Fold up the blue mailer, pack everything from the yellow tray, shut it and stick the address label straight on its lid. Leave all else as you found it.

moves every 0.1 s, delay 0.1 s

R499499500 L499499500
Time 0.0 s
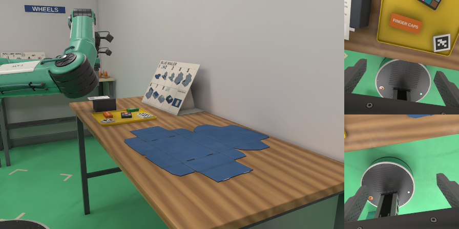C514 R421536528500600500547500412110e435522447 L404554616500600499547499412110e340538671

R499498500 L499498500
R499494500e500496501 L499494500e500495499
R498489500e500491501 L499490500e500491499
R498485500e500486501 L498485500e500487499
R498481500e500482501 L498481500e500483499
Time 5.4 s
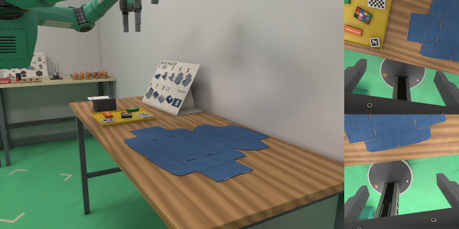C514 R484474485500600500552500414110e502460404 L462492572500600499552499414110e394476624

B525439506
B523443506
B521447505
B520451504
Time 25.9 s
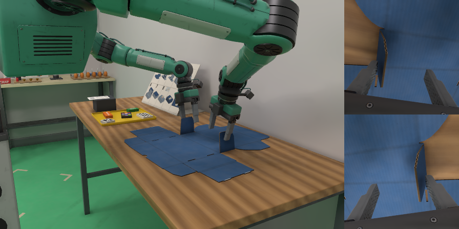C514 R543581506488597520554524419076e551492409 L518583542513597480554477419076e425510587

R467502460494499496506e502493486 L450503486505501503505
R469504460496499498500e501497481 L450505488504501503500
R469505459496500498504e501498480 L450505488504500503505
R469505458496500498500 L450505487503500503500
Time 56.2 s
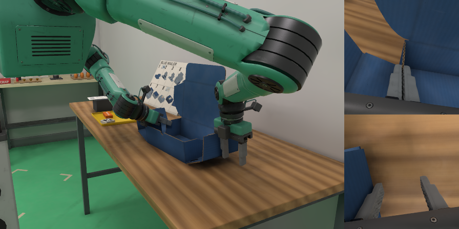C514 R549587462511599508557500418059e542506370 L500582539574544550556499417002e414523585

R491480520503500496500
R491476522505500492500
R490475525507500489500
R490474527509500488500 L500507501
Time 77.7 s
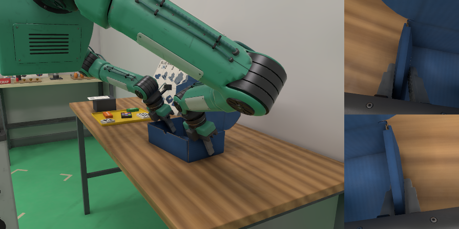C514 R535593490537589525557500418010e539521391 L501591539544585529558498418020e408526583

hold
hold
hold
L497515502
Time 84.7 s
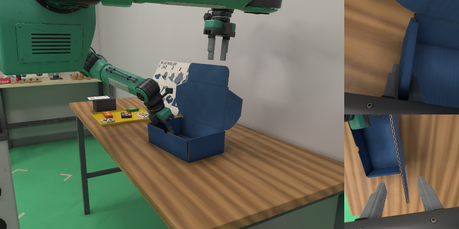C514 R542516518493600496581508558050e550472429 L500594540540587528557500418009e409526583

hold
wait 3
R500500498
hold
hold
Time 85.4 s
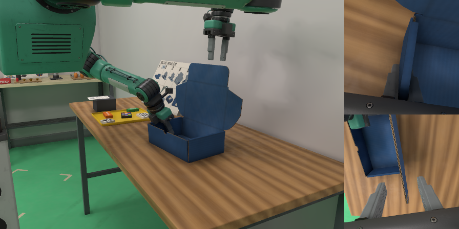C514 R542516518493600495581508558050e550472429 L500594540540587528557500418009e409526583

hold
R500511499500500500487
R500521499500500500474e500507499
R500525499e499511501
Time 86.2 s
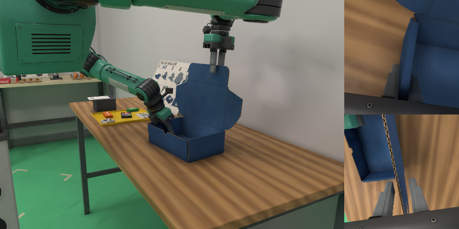C514 R541527518493600495581508558024e549477428 L500594540540587528557500418009e409526583

R500500499500500499476
hold
hold
R500500499
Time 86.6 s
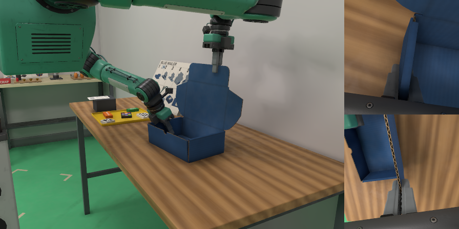C514 R541527518494600495581507557003e549477428 L500594540540587528557500418009e409526583

R500500499501500499500
R498500497505500494500
R495500496509500488500
R494500495512499485500
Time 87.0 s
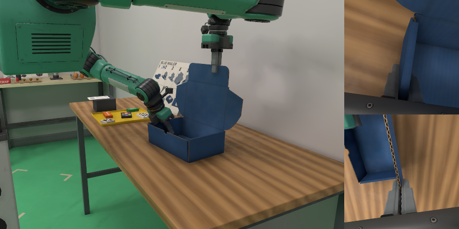C514 R541527518501600500582500557002e550477427 L500594540540587528557500418009e409526583

R495500496512499484500
R495501496512500484500
R495502496512500484500
R495502496512499484500
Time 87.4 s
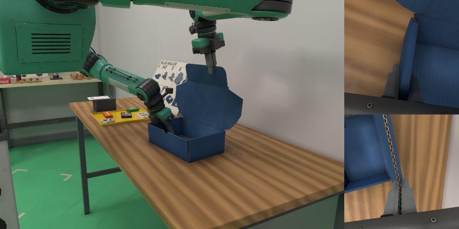C514 R538528516526595518578468555002e552476418 L501594540539588528558500418009e409526583

R496503496512500484500
R496503497512500484500e501504492
R496503497511500484500e501503495
R496504497511500484500
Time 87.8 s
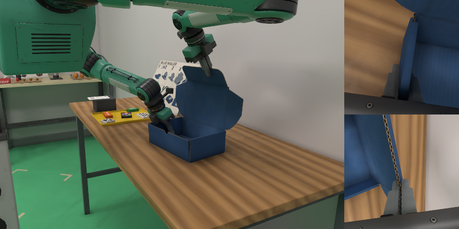C514 R536529514544584531569446549002e552477415 L501594540539588528558500419009e409526583

R496505497511500484500
R496505497511501483500
R496505497511501484500
R497506498511501484500
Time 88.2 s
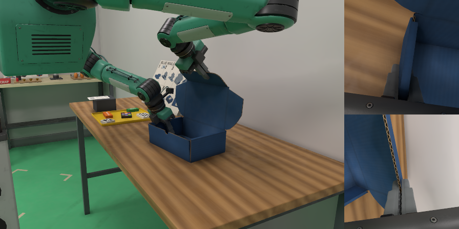C514 R534531513564562546551422536002e552483414 L501594540539588528558500419009e410526583

R497506498511501484500 L499506499502501498500
R497506498511501484500
R498506499511501485500e495515509
R498507499511501485500
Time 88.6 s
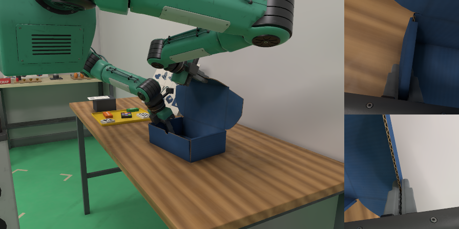C514 R532534512575537554530407521002e550490416 L501594540539588528558500418009e410526583

R498507499510501485520
R498511498506501491500
R497515498502501497535
R497516497
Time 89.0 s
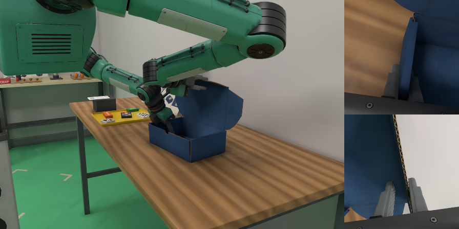C514 R531538511580521557517402512044e548496418 L501594540539588528558500419009e410526583

R496517497e497508503
R495519496
R495520496
R499522499
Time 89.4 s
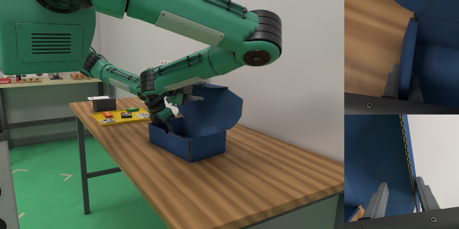C514 R529545510580520557517402511045e547501419 L501594540539588528558500419009e410526583

R505523503
R509521506
R511520508e498504504
R514518509e499501505
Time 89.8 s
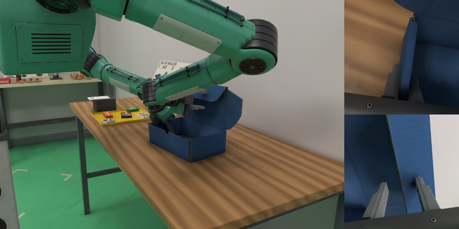C514 R533553512580520557516402511045e545504420 L501594540539588528558500419009e410526583

R516516510
R511510506
hold
hold
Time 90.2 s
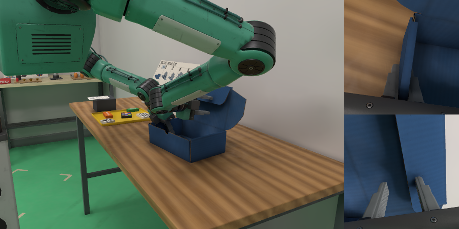C514 R537557515580520557517402512044e545505421 L501594540539588528558500419009e410526583

hold
R501501500
hold
R500500499
R496498497
R492494494
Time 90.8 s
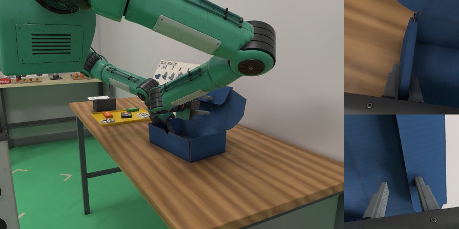C514 R536557515580521556517402512044e545505421 L501594540539588528558500419009e410526583

R488489490
R485484488
R487480490e503492499
R490478493e504489501 L499506500
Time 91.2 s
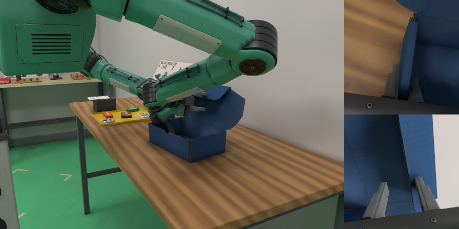C514 R531552511580521556517402512044e545504419 L501594540539588528558500419009e410526583

R494478496 L499505501
R495481495 L498504501502500498521
R490487482499499502500 L498503501
R486494468498498505500e505495477 L498500501
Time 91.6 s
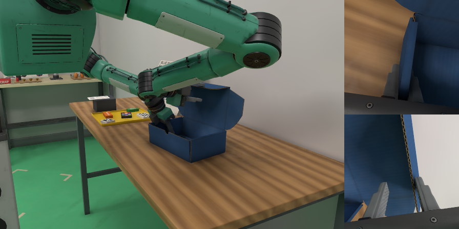C514 R528543508580521556518402512044e547500419 L501594540539588528558500419009e410526583

R495495464497496509500e509485462 L494481498500501500500
R508493469496495512500e511474451 L491459495498501503523
R515492472496494514500e509467444 L489447495497500504500
R516493473496493515500 L484449500497500505514
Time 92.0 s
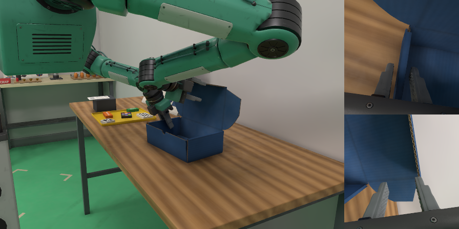C514 R529541493570538560533408520044e551490397 L497580539535590525558500418032e409521587

R516493474495493515500 L473462512497500506500
R516492474495494515500 L463474525496500506509
R515492474495494515500 L457481532496501505500e454471522
R514492473495493515500 L457482533496501505509
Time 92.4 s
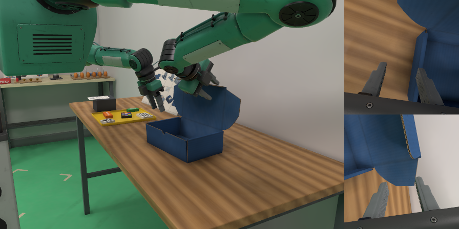C514 R535538483555555563549418529044e550480377 L486568546529593521558500418049e401514593

R516492473495493515500 L457484533496500505500
R516493473495493515500 L458484533497500505508
R516493473495494515500 L459484533497500506500
R516493473495494515500e479482467 L459484533496500506509
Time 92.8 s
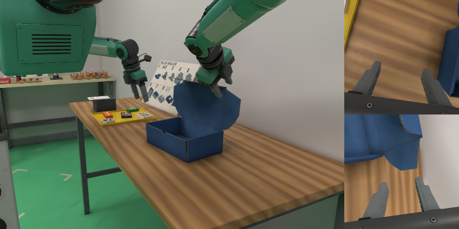C514 R542534470532571563564435541044e540464349 L465560562521597515557501418066e373497600

R516492473495494515500e479492469 L458484533496500505500
R514492475495494514500e483498477 L457484533497500505509
R507495485497496509500e491500487 L458484532497500505500
Re499498499 L459484532496500505509
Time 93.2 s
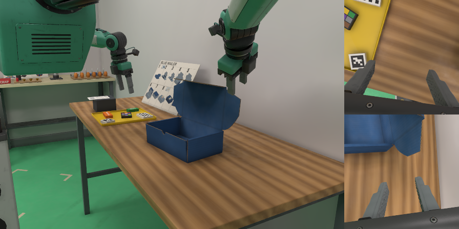C514 R548531461514578561571449549044e533463339 L450554575515598511557500418084e357487599

L458485533496500506500
R498500500 L458484533497500506508
L458484532497500505500
L458484532497500505509
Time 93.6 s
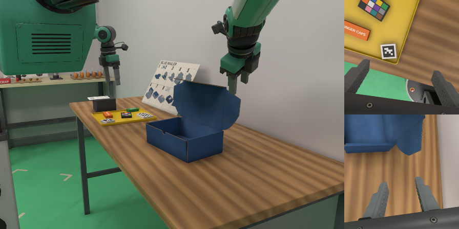C514 R548532460513579560571450550044e532462339 L432548590507600505556500417101e339474594

L458484532497500505500
L461485530497500505500
L476491518498500503500
L492496506
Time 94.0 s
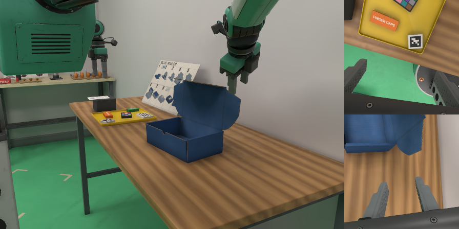C514 R548531460513579560571450550044e532462339 L415541603500600501556500417110e326464586

hold
hold
hold
hold
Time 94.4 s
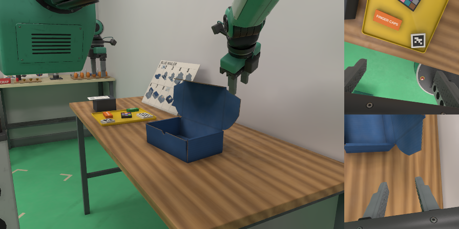C514 R548532460513579560571450550044e532462339 L415541604500600500556500417110e325463585

hold
R498499499 L498499498
hold
hold
hold
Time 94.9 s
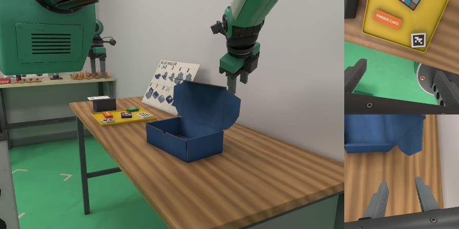C514 R548531460513579560571450550044e532462339 L414541603500600500556500417110e325463585

L516512504501501499500
L532524509502501497495
L538529511502501496500
L537528511503501496497
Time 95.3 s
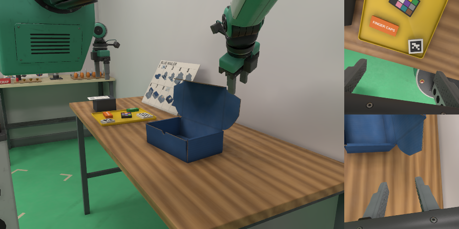C514 R548531460513579560571450550044e532462339 L423548606503600502555500417105e334470591

L537527510503501496500
L536527510503501496497
L536528510503501495500e532521512
L537529511503502495500
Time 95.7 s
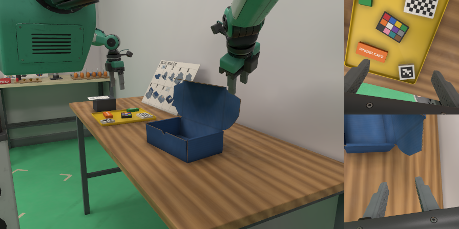C514 R548532460513579560571450550044e532462339 L437559610507600505554500416100e344478596

L538527512503502496500
L537528511503501496496
L537528511503501495500
L533525510503501496500
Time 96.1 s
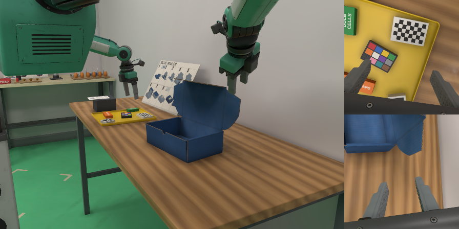C514 R548532460513579560571450550044e532463339 L456573616514599509552500415096e362490600

L521515506
hold
L499499499501500499500
hold
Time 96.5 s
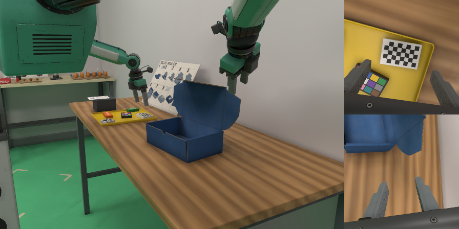C514 R548532460513579560571450550044e532463338 L464579618517598510552500414096e366494600

hold
hold
hold
L500499500
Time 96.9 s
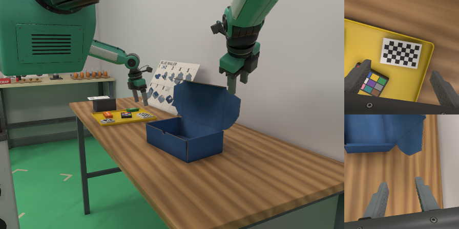C514 R548531460513579560571450550044e532463338 L464579618517598511551500414096e366494600

hold
hold
hold
L504521503
L508541506
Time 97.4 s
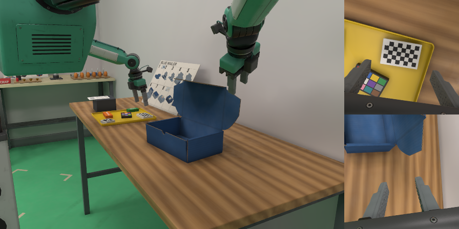C514 R548531460513579560571450550044e532463338 L464580618518598511551500414096e368496600

L508542505
L506529504e517513498
L503514502
L501503500
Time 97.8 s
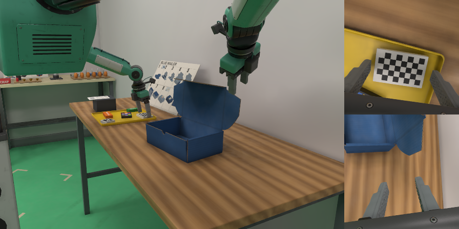C514 R548532460513579560571450550044e532463339 L467595620517598511551500414096e374501599

hold
L499499500500500500481
hold
hold
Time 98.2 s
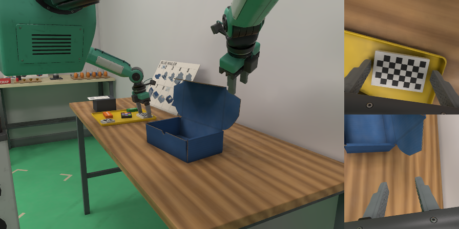C514 R548531460513579560571450550044e532463338 L468596621517598511551500414086e375502599

L499499499
R499499499 L499497499
L499488499
L500478499500500500490
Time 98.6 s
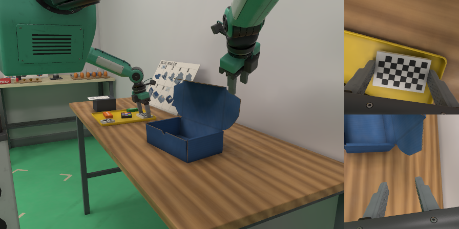C514 R548532460513579560571450550044e532463338 L467595621517598511551500414083e374502599

L499474499
L499475499
L500484500
L500493500
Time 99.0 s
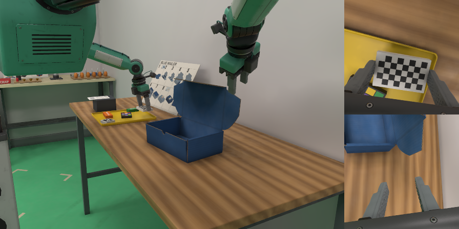C514 R548531460513579560571450550044e532463338 L467585621517598511551500414083e372497600

hold
hold
L504496477500499499500
L508492455
L510490446501498500500
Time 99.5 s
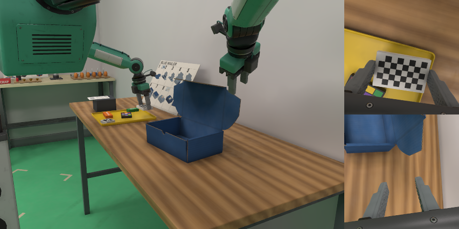C514 R548532460513579560571450550044e532463338 L469584614518598511552500415083e371498600

L511489446e512503500
L511490448500499500500e515504500
L511490449499498500500e517508499
L510491447e519511498
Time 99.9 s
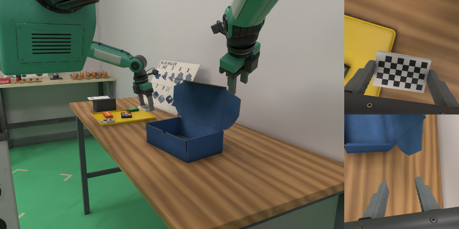C514 R548532460513579560571450550044e532462338 L474579591517598512554501416083e376500600

L510490448500499500500e522510498
L510490448500498500500
L511490448
L511490448500499500500
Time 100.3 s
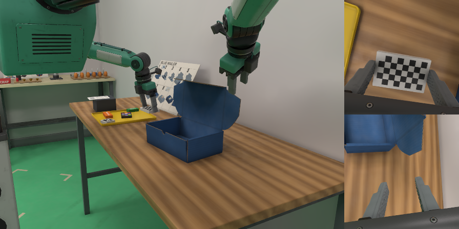C514 R548532460513579560571450550044e532462338 L478575569517598512557500418083e386505598

L512491448500499500500
L515492449500499500500
L518493450500499500500e544515486
L523494452e547514483
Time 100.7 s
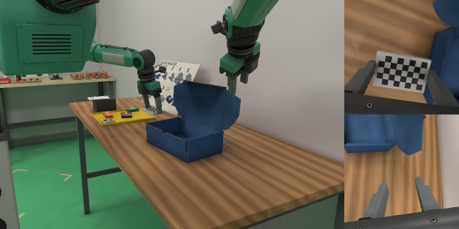C514 R548531460513579560571450550044e532462338 L485572546516598512558501418083e403512593

L527496454e548514479
L529497455e549514475
L530497457e547512473
L531498457500499499500e546510471
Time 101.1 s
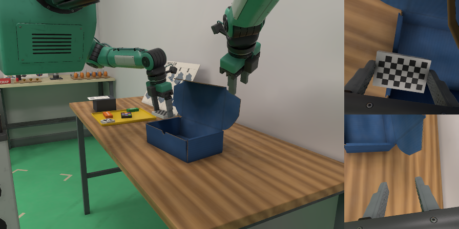C514 R548532460513579560571450550044e532462338 L495571529516598513558501419083e418517586

L531498457e545508468
L531498457e542506466
L530501459e538505466
L523517469
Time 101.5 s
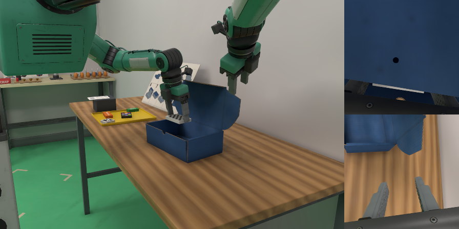C514 R548532460513579560571450550044e532462338 L509570510516598513559501419083e438521572

L515534481
L507545492
L502548499
L499540502e494512493
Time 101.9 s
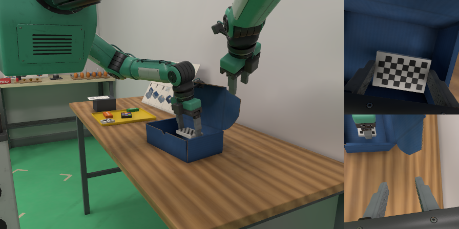C514 R548532460513579560571450550044e532462339 L518586500516598513559501419083e444529560

L498528502
L498514501
hold
hold
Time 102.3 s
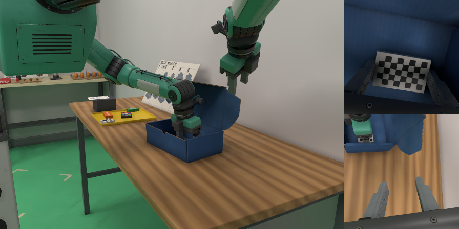C514 R548532460513579560571450550044e532462339 L518596500517598512559500419083e443531559

L498501501500500500514
L498501501500500500510
hold
hold
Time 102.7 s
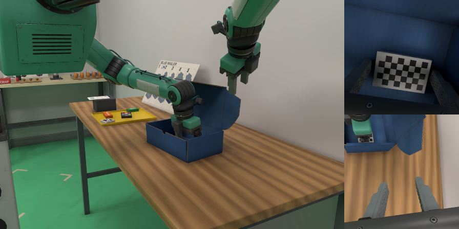C514 R548532460513579560571450550044e532462339 L518596500517598512559500419094e442531559

L499495500
L498475499
L496455499
L494446502500501500500e507480513
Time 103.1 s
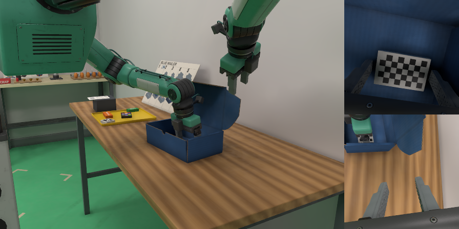C514 R548532460513579560571450550044e532462338 L517589500517598512559500419093e443528561

L490450506500503500500e504479517
L481468522500506500500e487483527
L471487537500510501500
L466496545500512501500
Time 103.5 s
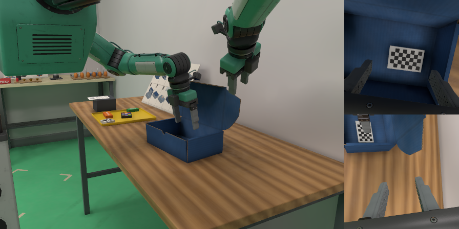C514 R548532460513579560571450550044e532462339 L513573504518598512555500416093e442522568

L466498545500513500500
L466499544500513500500e455482536
L467499543500513501500
L467499545500513501500
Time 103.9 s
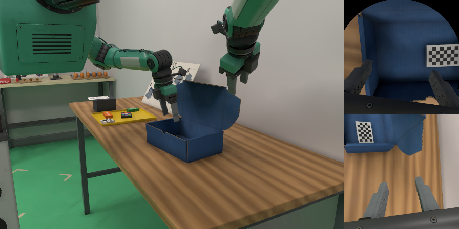C514 R548532460513579560571450550044e532462338 L499572523520598508538500407093e422516585

L467499545500512500500
L467499544500512500500
L466499544500513501500
L467499543500513501500
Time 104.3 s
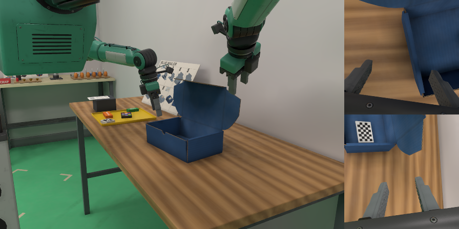C514 R548532460513579560571450550044e532462338 L483571545521598504517501401093e394505598

L467499544500513500500e451472511
L468499545500514500500
L471499544500516500503
L475502541499517500500
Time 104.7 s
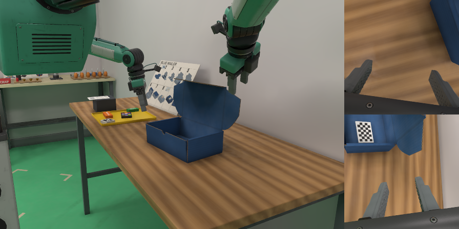C514 R548531460513579560571450550044e532462338 L471571562521598500499501400093e378496601

L480503537500518500495
L484503535500519500500
L486503532500519501493
L487502530500519500500
